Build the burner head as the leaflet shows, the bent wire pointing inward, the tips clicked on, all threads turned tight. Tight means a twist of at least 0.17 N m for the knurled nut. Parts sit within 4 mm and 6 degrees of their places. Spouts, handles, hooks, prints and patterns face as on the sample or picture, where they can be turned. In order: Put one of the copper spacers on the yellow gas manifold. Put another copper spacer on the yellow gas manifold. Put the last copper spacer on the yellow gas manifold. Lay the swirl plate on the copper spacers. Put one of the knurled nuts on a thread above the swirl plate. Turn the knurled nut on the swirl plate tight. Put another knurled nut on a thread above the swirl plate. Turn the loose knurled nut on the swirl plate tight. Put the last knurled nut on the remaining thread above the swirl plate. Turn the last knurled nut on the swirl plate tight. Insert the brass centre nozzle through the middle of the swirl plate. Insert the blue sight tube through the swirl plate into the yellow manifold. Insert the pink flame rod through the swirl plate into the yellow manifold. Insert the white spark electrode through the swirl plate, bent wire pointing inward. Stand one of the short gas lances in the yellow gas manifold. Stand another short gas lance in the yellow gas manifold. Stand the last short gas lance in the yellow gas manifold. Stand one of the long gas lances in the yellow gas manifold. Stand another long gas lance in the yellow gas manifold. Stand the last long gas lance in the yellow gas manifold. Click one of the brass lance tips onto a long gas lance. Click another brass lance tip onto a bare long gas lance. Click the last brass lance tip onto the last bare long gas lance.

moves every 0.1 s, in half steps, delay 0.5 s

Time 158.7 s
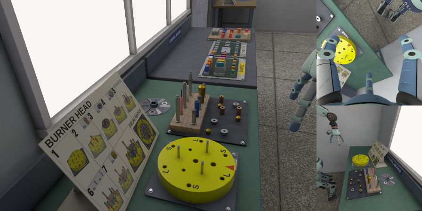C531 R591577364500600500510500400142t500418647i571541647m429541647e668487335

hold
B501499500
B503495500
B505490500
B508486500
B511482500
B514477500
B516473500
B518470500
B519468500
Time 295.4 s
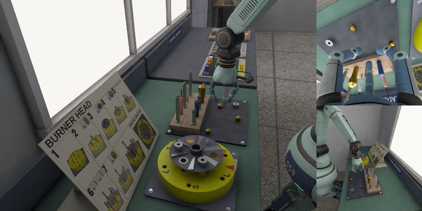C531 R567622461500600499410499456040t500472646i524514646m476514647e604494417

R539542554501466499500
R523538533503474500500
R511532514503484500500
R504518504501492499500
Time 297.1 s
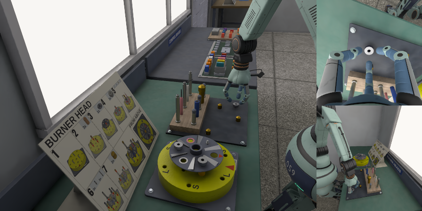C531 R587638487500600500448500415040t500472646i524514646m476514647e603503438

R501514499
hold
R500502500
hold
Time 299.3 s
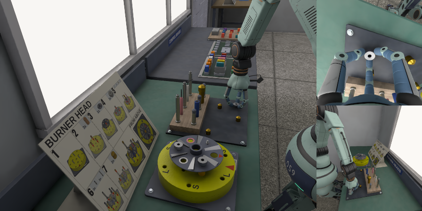C531 R588644487500600500448500415025t500480647i519511647m483510647e601507443

R469432441500454500500t500509497i490494496m511493495
R459442424500450500500t500510496i489493495m512492494
R453454412500448500500i487493494m514491493
R451462406499446499500t500511495
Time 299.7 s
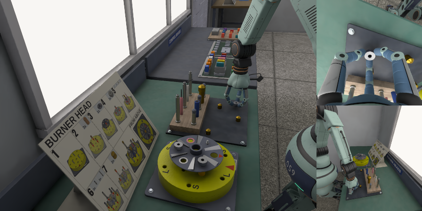C531 R587640487500600500452500412022t500482646i518511646m485509646e603504439

R449470405497446500500m513491493
R449476405499446501500
R449478402499446501500
R449478402497446500500
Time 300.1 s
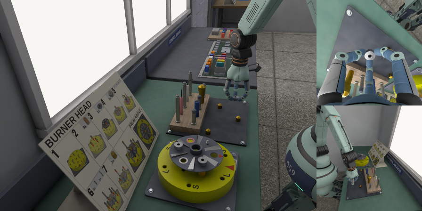C531 R580627473500600501484501401022t500482646i518510646m485509647e605495421

R448480404497446500500
R446480402497446500500
R446480405499448501500
R448482406499448501500
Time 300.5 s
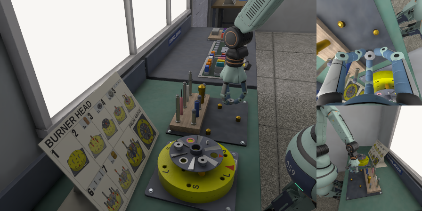C531 R569620453500600501525501403022t500482646i518511646m485509647e608491408

R448484404497448500500
R449490408497450500500
R450498412499452501500
R453508418499454501500
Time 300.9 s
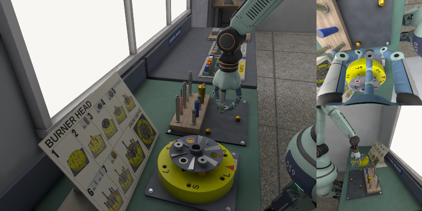C531 R556615429500600501565500424022t500482646i518511646m485509647e611490400

R464518435497464500500
R477526461497474500500
R489524483499484501500i488492494m513492493
Rt500509496i490493495m511493494
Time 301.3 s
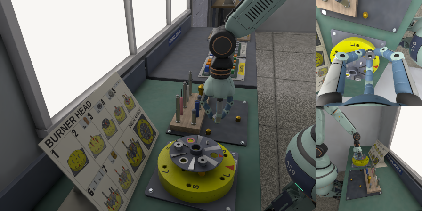C531 R546613411500600501587500450022t500482646i518511646m485509647e608490397

Rt500507497i492494496m509494496
hold
hold
R497504497
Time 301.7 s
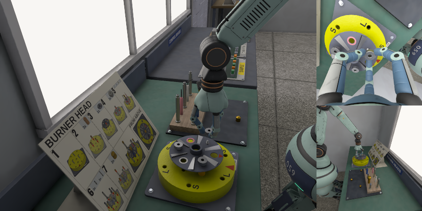C531 R540617400500600500596500473022t500482646i518511646m485509647e602493395

R497510494
R497512497
R499512499
R500512500
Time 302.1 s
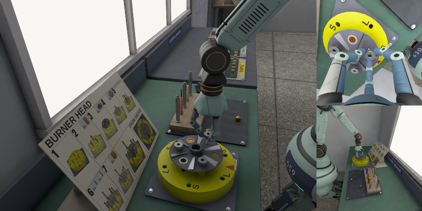C531 R540618399500600500597500474022t500482646i518510646m485509647e602493395

R500512500500508500500
R500508500500548500500
R500502500500592500500
R501502501500616500500t500509496i489494495m510492494
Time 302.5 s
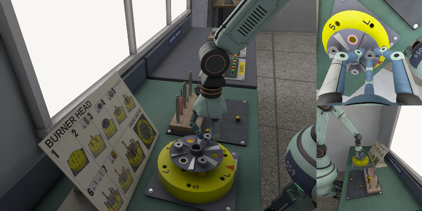C531 R539620399500600500597500474022t500482646i518510646m485509647e600494395

R501502501499618501500t500510496i488494495m511492494
R501502501499620501500t500511495i486494494m512491493
R501502501499620499500
R501502501499616499500i487494494
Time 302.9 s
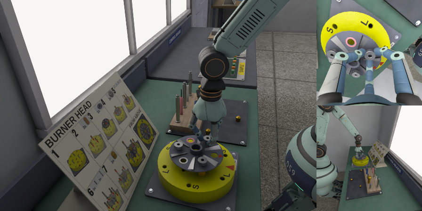C531 R539621399500600500587500451022t500482646i519510646m485509647e599494395

R503502500500616500500
R503502500500618500500
R501502499500618500500
R501502499499616501500
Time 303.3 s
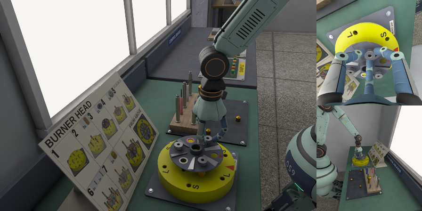C531 R539622399499600500517500401022t500482646i518510646m485509647e599494396

R500502500499618501500
R499502499499620499500
R499502499499618499500
R499502499499618501500
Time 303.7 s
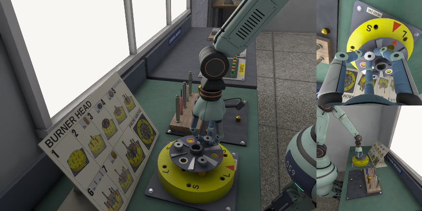C531 R539622399500600500435500424022t500482646i518510646m485508647e599494396

R499500499500620503500
R499500499500616500500
R497502500500618500500i489492494
R497502500499620501500
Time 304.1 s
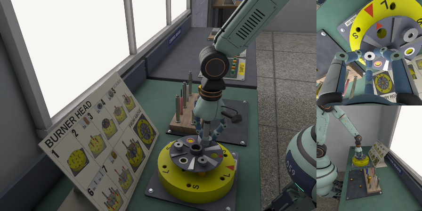C531 R540622400501600500400501502022t500481646i518510646m484508647e598494396

R497502500500620503500
R497502500501616501500
R496500501500618500500
R496502501499618501500
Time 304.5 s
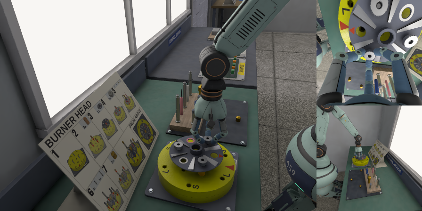C531 R540622399501600500438500579022t500481646i518510646m484508647e598494396

R496502501500618503500
R497500503500618500500
R497502503500612500500
R497502503500570500500
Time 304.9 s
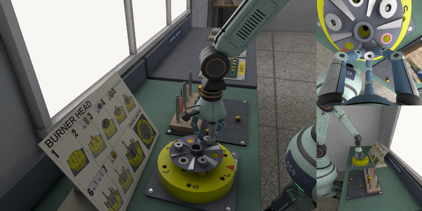C531 R540622399500600500522500597022t500481646i518509646m485508647e599494396

R499500501501524501500
hold
hold
R498502504t500509496i492495496m511494495
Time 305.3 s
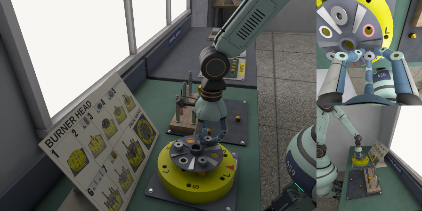C531 R540622399500600500590500544022t500481646i518509645m484508647e598494396

Rt500503499i497498499m504498499
Rt500499500i501501500m499500500
Rt500497500i503501500m497501500
Rt500495500i504502500m497502500
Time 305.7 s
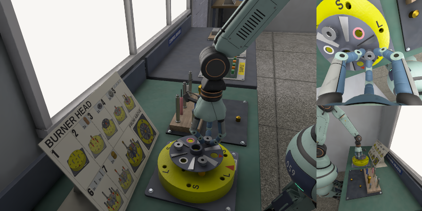C531 R540622399500600500597500525022t500481646i518510645m484509647e599494395

hold
Ri501500500m498502500
Ri499499500
R500498500500490500500
R500488500500450500500i500500501m498501500
R500478500500408500500i501501501m499501500
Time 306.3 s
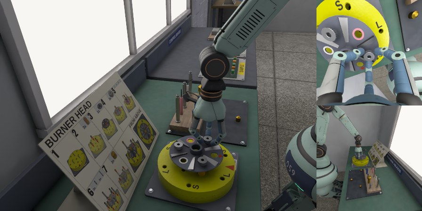C531 R539622399500600500597500525030t500477647i521511646m480510647e598494396

R500484500501388499500
R500494500501382499500
R499500499500382500500t500499500
R500500500500384500500
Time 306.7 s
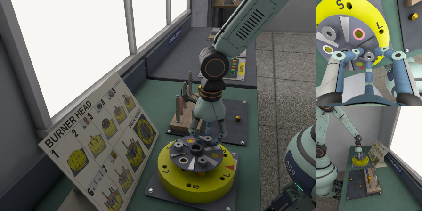C531 R539621399500600500591500541032t500476647i520511646m479511647e599494396

R500500500501384499500
R500500500501382499500
R500500500499382499500
R500500500499384499500
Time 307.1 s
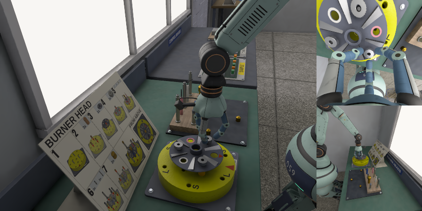C531 R539619399500600500528500596033t500476647i521512647m478512647e601493395

R500500500500382500500
R500500500500382500500
R500500500500382500500
R500500500501384499500
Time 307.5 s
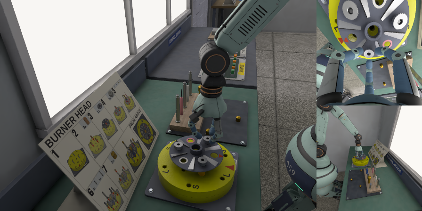C531 R539619399500600500443500582034t500475647i521512647m478512647e601493395

R500500500501384499500
R500500500500380500500
R500500500500380500500
R500500500500382500500
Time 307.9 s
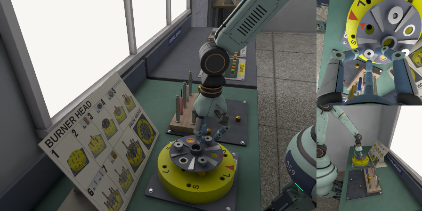C531 R539619399500600500400500508034t500475647i521512647m478512647e601493396

R500500500500382500500
R500500500500382500500
R500500500500380500500
R500500500501380501500
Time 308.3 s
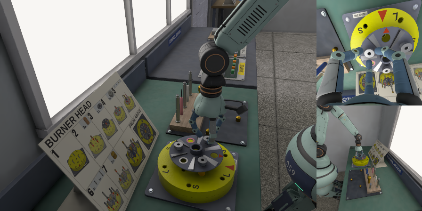C531 R539619399500600500430500429034t500475647i521512647m478512647e601493395

R500504500501382501500
R500506500501382499500
R500508500501382499500
R500510500500390500500
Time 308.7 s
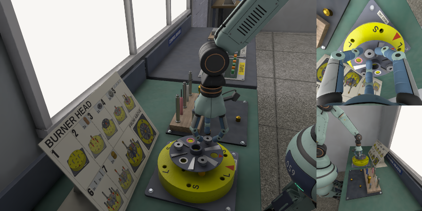C531 R539619399500600499512499401034t500475647i521512647m478512647e601493396

R500508500500432500500
R500502500500476500500
R500500500
hold
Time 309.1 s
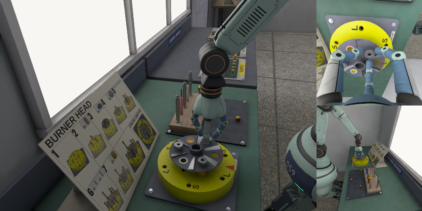C531 R539620399500600500584500446034t500475647i521512647m478512647e600494396

Rt500505500i496498500m505497500
hold
Rt500505500i495498500m506497500
Rt500505500i495498500m503499499
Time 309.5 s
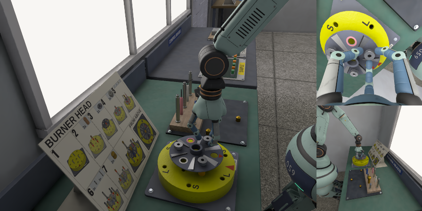C531 R539621399500600500597500474034t500475647i521512647m478512647e599494396

Rt500505500i499500500m501500499
Rt500501499i498499499m504498498
Rt500504497i493496496m510495496
Rt500508495i487493493m515492493
R500500500500508500500t500511495i485492492m517491492
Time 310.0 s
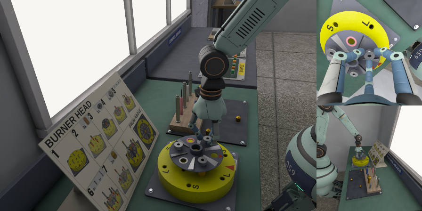C531 R539621399500600500597500474025t500480647i518510647m482510648e599494396

R500500500500548500500m516491492
R500498500500592500500t500510496
R500498500500614500500m515491492
R500500500500618500500
R500500500500618500500
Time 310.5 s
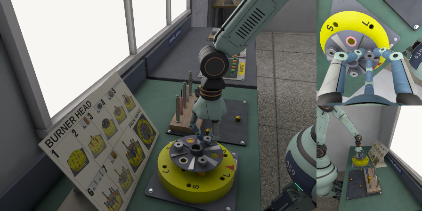C531 R539621399500600500596500473022t500481646i517509646m483510647e599494396

R500498500500618500500
R500498500500618500500
R500500500500616500500
R500500500500618500500
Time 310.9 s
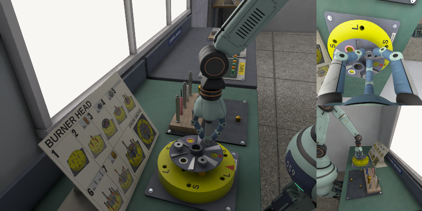C531 R539621399500600500558500418022t500482646i517509646m484510647e599494396

R500498500500620500500
R499498501499618501500i485494493m514490493
R499500501499616501500
R500500500500616500500
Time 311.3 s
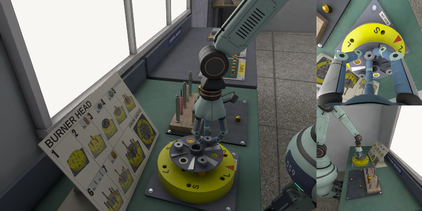C531 R540621399500600500474500403022t500482646i517509646m484510647e599494396

R500500500500618500500
R499500501500620500500
R499500501500618500500
R499500501500618500500
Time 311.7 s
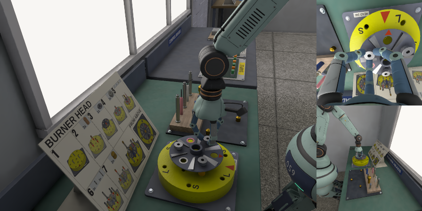C531 R540621399500600500408500460022t500481646i517508646m484509647e599494396

R499500501499618501500
R499500501500616503500
R500500500500620500500
R500500500500618500500i485496493
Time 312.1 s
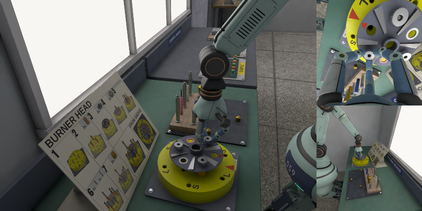C531 R540621399500600500416500555022t500481646i517508646m484509647e599494396

R499500501500620500500
R500500500500618500500
R500500500501616501500
R499500501501620501500
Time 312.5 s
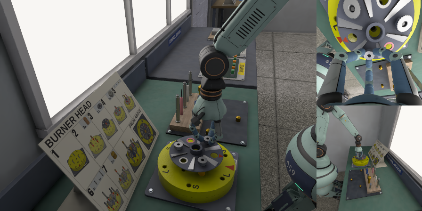C531 R540621399500600500478500598022t500481646i517508646m483508647e599494396

R500500500499610501500i486494494m515492492
R500500500499570501500
R500500500500524500500
hold
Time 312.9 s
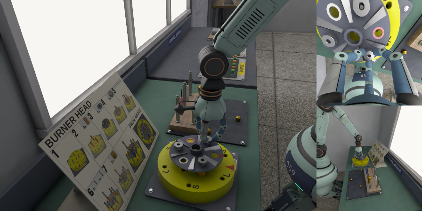C531 R540621399501600500562500579022t500481646i516509646m483508647e599494396

hold
Rt500508497i489495495m511493494
Rt500503499i496498498m504498498
Rt500499500i501501500m499501500
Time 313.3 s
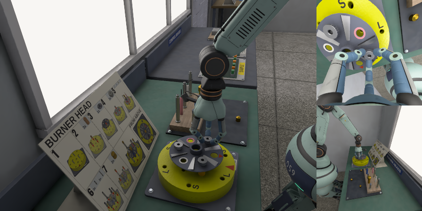C531 R539621399500600500596500526022t500481646i516509646m483509647e599494396

Rt500497500i503502500m497502500
Rt500495500i504503500m496502500
Rt500494500i504503500m495503500
Rt500497500i503502500m497502499
Rm499501499
R500498500500492500500
R500492500500452500500
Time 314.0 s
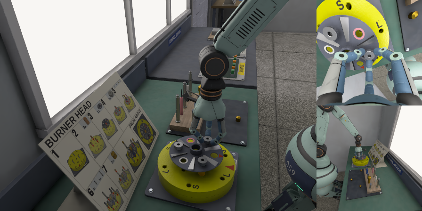C531 R539621399500600500597500526028t500478646i519511647m480511647e599494396

R500486500500408500500
R500490500500388500500
R499496501500384500500
R499500501500384500500
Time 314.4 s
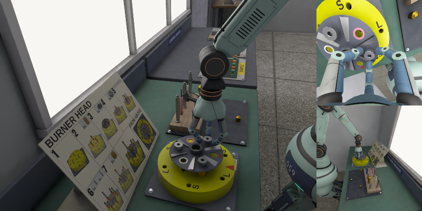C531 R539621399500600500596500527034t500475647i522513647m478512647e599494396

R500500500500382500500
R500500500500384500500
R500500500501382501500
R500500500501382501500
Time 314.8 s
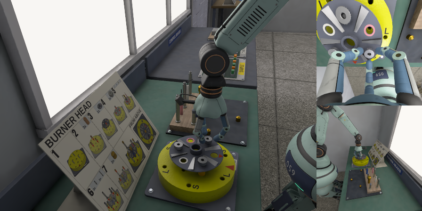C531 R540619399500600500558500581034t500475647i522513647m478512646e600493396

R500500500501382499500
R500500500501382499500
R500500500500384500500
R500500500500384500500
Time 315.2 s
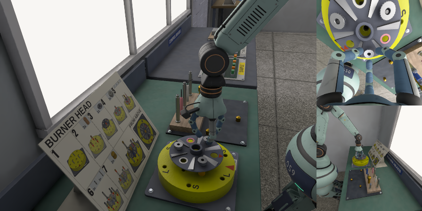C531 R539619399500600500474500597034t500475647i522513647m478512646e600493396

R500500500501380499500
R500500500501382499500
R500500500500384500500
R500500500500384500500
